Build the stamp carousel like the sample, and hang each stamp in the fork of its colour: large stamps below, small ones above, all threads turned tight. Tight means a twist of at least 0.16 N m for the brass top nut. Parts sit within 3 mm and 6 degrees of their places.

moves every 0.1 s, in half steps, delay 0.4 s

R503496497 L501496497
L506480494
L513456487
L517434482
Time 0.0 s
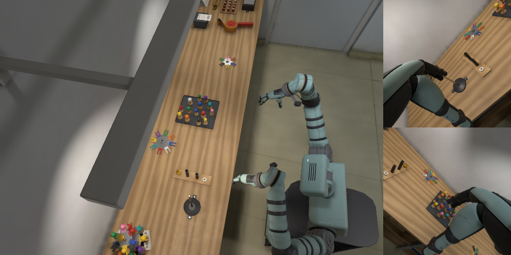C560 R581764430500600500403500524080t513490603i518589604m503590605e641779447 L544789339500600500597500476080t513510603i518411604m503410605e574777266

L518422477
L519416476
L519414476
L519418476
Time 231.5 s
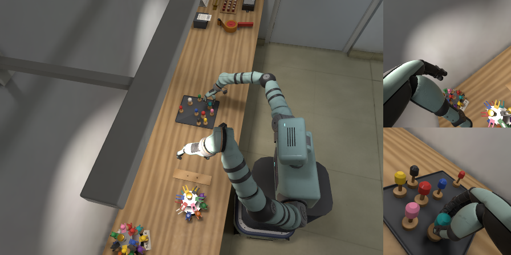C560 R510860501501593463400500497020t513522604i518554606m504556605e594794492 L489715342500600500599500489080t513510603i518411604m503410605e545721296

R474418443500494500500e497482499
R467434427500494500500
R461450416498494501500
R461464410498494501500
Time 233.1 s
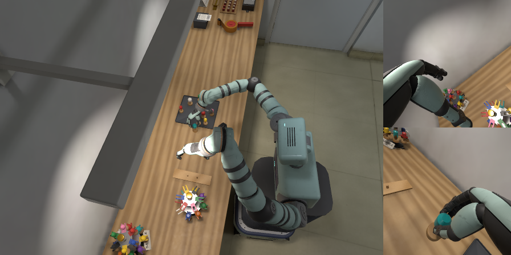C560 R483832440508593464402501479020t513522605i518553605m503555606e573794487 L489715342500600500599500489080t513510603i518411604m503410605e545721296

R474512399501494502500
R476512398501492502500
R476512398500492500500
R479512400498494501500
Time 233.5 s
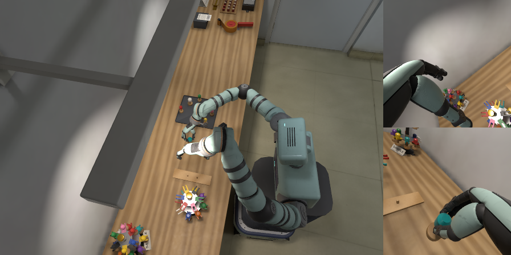C560 R475835415511593464404501473020t513522605i518553605m503555606e556801476 L489715342500600500599500489080t513510603i518411604m503410605e545721296

R480514399499494503500
R483516400501494502500
R485516400501494502500
R487516399499494503500
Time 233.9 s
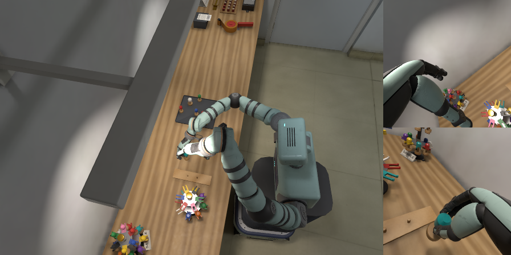C560 R470839393513593465406501467020t513522605i518553605m503555606e543805463 L489715342500600500599500489080t513510603i518411604m503410605e545721296

R492516401498494501500
R494514409500494500500
R496510425
R500506445
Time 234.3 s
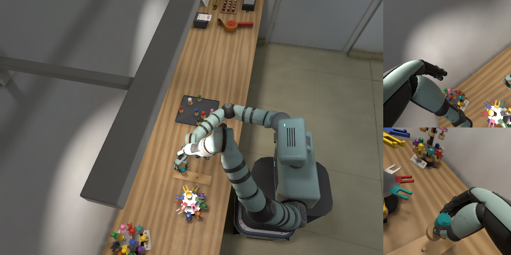C560 R466843371514593465407500462020t513522605i518553605m503555606e534808447 L489715342500600500599500489080t513510603i518411604m503410605e545721296

R501502472
R502498493
hold
hold
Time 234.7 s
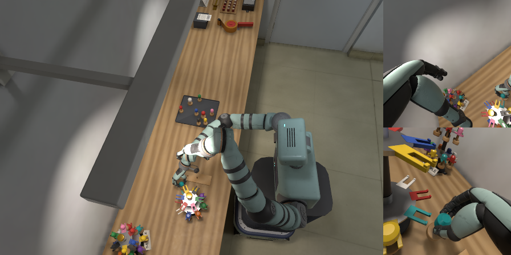C560 R465846355516593466409501459020t513522605i518553605m503555606e530809435 L489715341500600500599500489080t513510603i518411604m503410605e545721296

hold
hold
R503498503500498500500
hold
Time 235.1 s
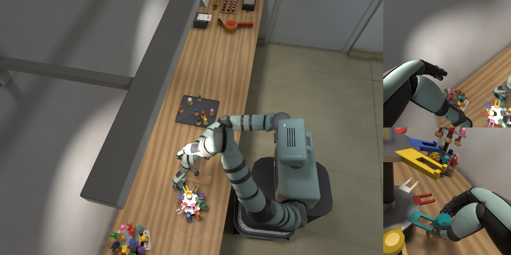C560 R465847353515593466408500460020t513522605i518553605m503555606e529809432 L489715342500600500599500489080t513510603i518411604m503410605e545721296

hold
hold
R507498496506500504500e497490497
R511498488511502509500
R514496480
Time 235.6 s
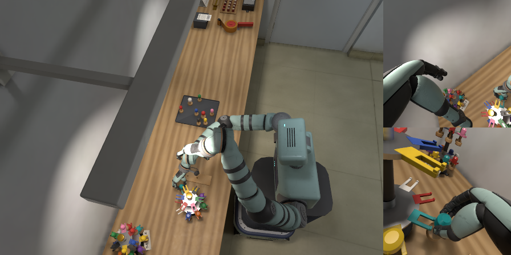C560 R465847353516593466409500459020t513522605i518553605m503555606e529809432 L489715342500600500599500489080t513510603i518411604m503410605e545721296

R516496480
R519496481500502500500
R518496485500508500500
R520496489500514500500
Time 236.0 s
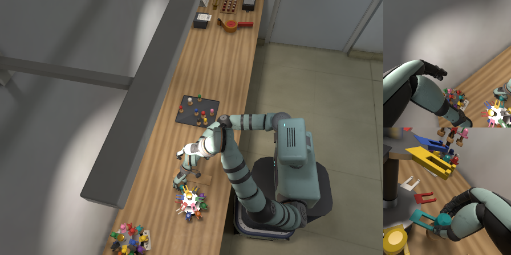C560 R466847351512595470408499460020t513522605i518553605m503555606e529807432 L489715342500600500599500489080t513510603i518411604m503410605e545721296

R520496495500518500500
R522498501500524500500
R522498503500530500500i499492498m500494498
R523498505500534500500
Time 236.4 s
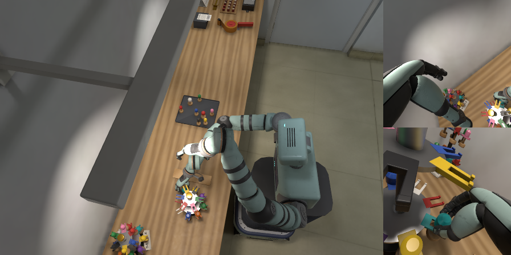C560 R470847347510595470406499465020t513522605i518553605m503555606e529807431 L489715342500600500599500489080t513510603i518411604m503410605e545721296

R523496505500534500500
R522496503500534500500
R524498502500534500500
R523498501500532500500
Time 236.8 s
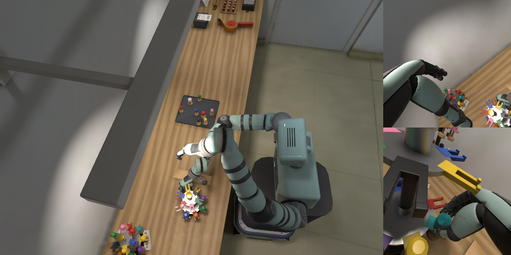C560 R473847348504595468401499483020t513522605i518554606m503555606e529808432 L489715342500600500599500489080t513510603i518411604m503410605e545721296

R523496501500532500500
R523500499500534500500
R522504497500532500500e497504473
R518506498500524500500e497502478
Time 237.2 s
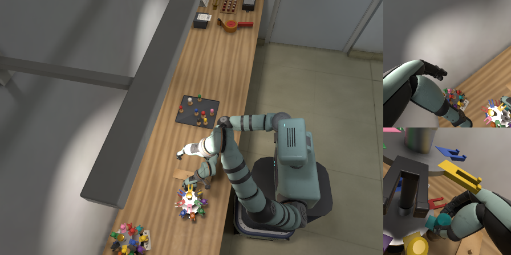C560 R478847348495595468401498512020t513522605i517554606m503555606e529809430 L489715342500600500599500489080t513510603i518411604m503410605e545721296

R512504498500516500500
hold
R504498501502502499500
hold
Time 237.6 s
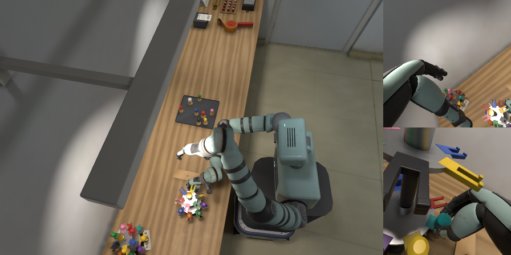C560 R482848348488595470406498534020t513522605i517554606m503555606e529811426 L489715341500600500599500489080t513510603i518411604m503410605e545721296

hold
hold
hold
R502498499
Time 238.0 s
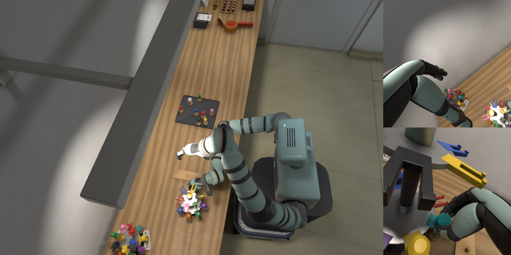C560 R482849348487595471407498537020t513522605i517554606m503555606e529811424 L489715342500600500599500489080t513510603i518411604m503410605e545721296

hold
R502496499
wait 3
R503498501498502501500t500506499i500496499m500497499
Rt500501500i500499500m500499500
Rt500499500i500501500m500501500
Rt500499500i500502500m500502500
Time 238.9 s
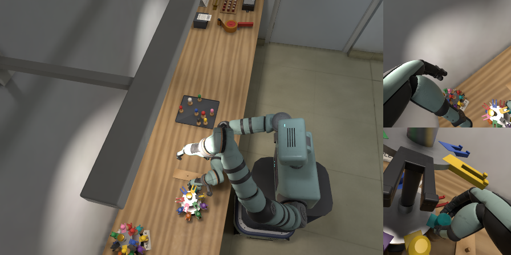C560 R482849348487595471407498537020t513522605i517554606m503555606e529811424 L489715341500600500599500489080t513510603i518411604m503410605e545721296

Rt500498500i500503500m500503500
Rt500498500i500503500m500503500
Rt500493500i500509500m500507500
R503494503t500496500
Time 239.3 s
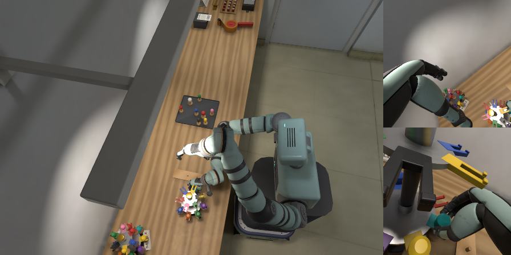C560 R482849348486595471408499538023t513520605i517555606m503556606e529811424 L489715341500600500599500489080t513510603i518411604m503410605e545721296

R506484517i500505499
R510476537500498500500
R514474565500492500500
R516476590500486500500
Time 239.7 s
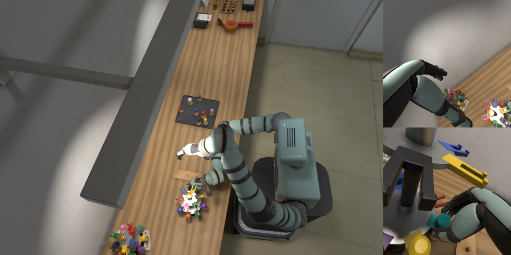C560 R482849348487595471408499538033t512516605i518561606m503562606e529811424 L489715341500600500599500489080t513510603i518411604m503410605e545721296

R516486604499484498500
R516492609499482498500
R513496607499480498500
R513500606497478499500e567484604
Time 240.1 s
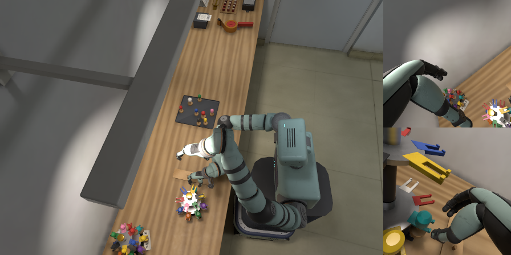C560 R484845358487595470406498534037t512515605i518564605m503564606e530810433 L489715341500600500599500489080t513510603i518411604m503410605e545721296

R513502606498478501500
R513500606500478500500
R513502606499478498500
R512504604497476499500
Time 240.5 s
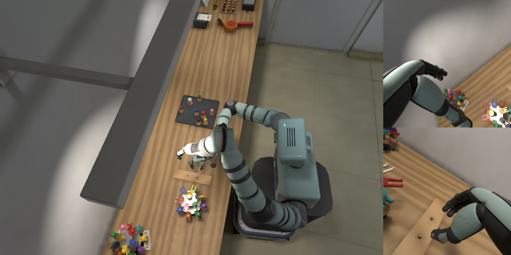C560 R487844382493594468402500520037t512515605i518564605m503564606e540809457 L489715342500600500599500489080t513510603i518411604m503410605e545721296

R512504604497474499500
R510504604500476500500
R509504602500476500500
R511504602500476500500
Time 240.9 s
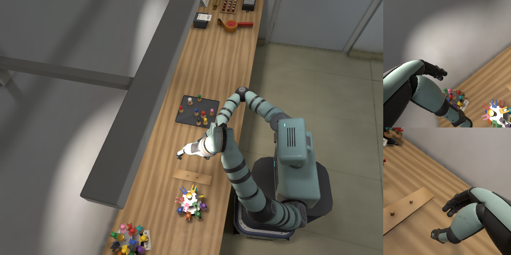C560 R490845408500594465400500501037t512515605i518564605m503564606e562802481 L489715342500600500599500489080t513510603i518411604m503410605e545721296

R512504604498476501500
R512504604498474501500
R509504602500476500500
R511506602499476498500
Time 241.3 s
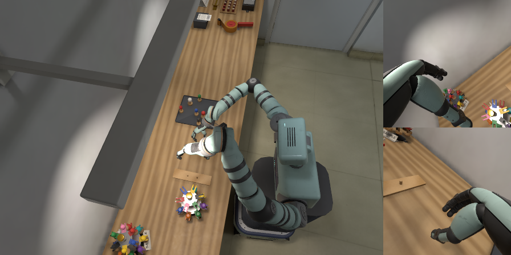C560 R492846429506593465401500485037t512515605i518564605m503564606e573796487 L489715342500600500599500489080t513510603i518411604m503410605e545721296

R513506601499476498500
R513506599500478500500
R512506597500482500500
R510506592500484500500
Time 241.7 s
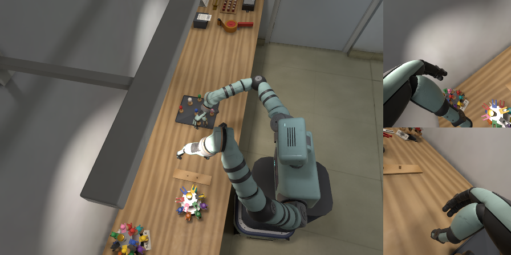C560 R494848453512593465405500468037t512515605i518564605m503564606e581794490 L489715342500600500599500489080t513510603i518411604m503410605e545721296

R509502575502486499500
R507502552502490499500
R504500524
R503498503502498499500e487512494
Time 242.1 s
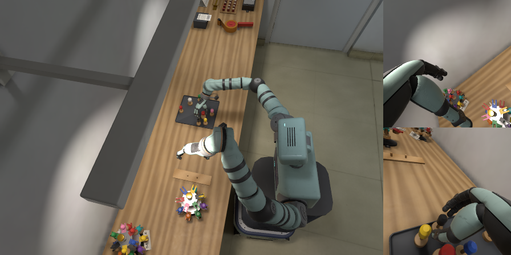C560 R496850476517592466411499454037t512515605i518564605m503564606e580799489 L489715342500600500599500489080t513510603i518411604m503410605e545721296

hold
R503496497
R503500495
R503514490
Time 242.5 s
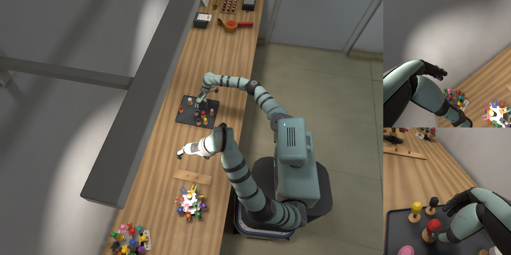C560 R497851486519592467414499449037t512515605i518564605m503564606e575802487 L489715342500600500599500489080t513510603i518411604m503410605e545721296

R505530484502500499500e499528496
R504536488e497532492
R503532495
R503516497
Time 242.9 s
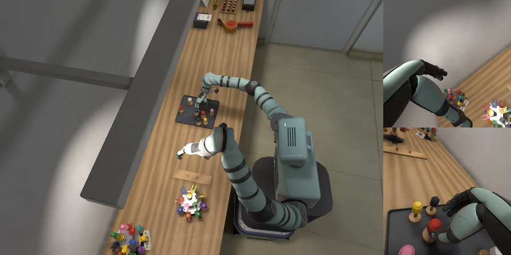C560 R497852485519593467414500448037t512515605i518564605m503564606e575803486 L489715342500600500599500489080t513510603i518411604m503410605e545721295

R503502497
hold
hold
hold
